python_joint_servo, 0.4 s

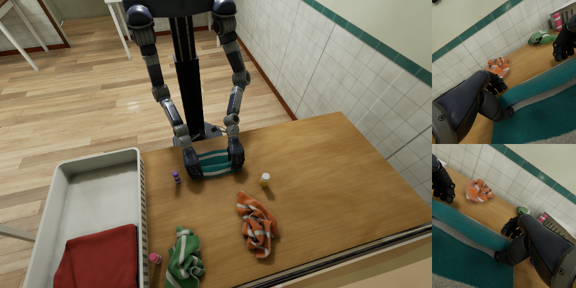R joints -6 24 -8 55 -7 -19 22, 662 -86 831, 38 17 -91, 92 0 39, 47, tips 15 15 124, 21 78 125, 4 77 125, -13 77 122, -27 80 109. L joints 22 33 -61 56 -18 -22 65, 662 89 834, 40 -17 -90, -92 0 -40, 47, tips 15 -15 124, 21 -77 125, 4 -78 125, -13 -77 121, -28 -80 109. Torso joints 670. Base. Camera 1154 -122 1733, -58 15 -80, 26 96 -1
right.servo_j([-0.100, 0.425, -0.143, 0.965, -0.116, -0.332, 0.382])
right.gripper.move(0.047)
right.move_thumb(0.015, 0.015, 0.124)
right.move_index(0.021, 0.078, 0.125)
right.move_middle(0.004, 0.077, 0.125)
right.move_ring(-0.013, 0.077, 0.122)
right.move_little(-0.027, 0.080, 0.109)
left.servo_j([0.377, 0.572, -1.070, 0.979, -0.321, -0.377, 1.134])
left.gripper.move(0.047)
left.move_thumb(0.015, -0.015, 0.124)
left.move_index(0.021, -0.077, 0.125)
left.move_middle(0.004, -0.078, 0.125)
left.move_ring(-0.013, -0.077, 0.121)
left.move_little(-0.028, -0.080, 0.109)
torso.move(0.670)
base.move(0.000, 0.000, 0.000)

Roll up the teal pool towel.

right.servo_j([-0.075, 0.478, -0.183, 0.993, -0.001, -0.565, 0.320])
right.gripper.move(0.046)
right.move_thumb(0.015, 0.016, 0.124)
right.move_index(0.021, 0.077, 0.125)
right.move_ring(-0.013, 0.078, 0.122)
right.move_little(-0.027, 0.081, 0.110)
left.servo_j([0.404, 0.714, -1.228, 1.000, 0.143, -0.568, 0.925])
left.gripper.move(0.046)
left.move_thumb(0.016, -0.015, 0.124)
left.move_middle(0.004, -0.077, 0.125)
left.move_little(-0.027, -0.080, 0.109)
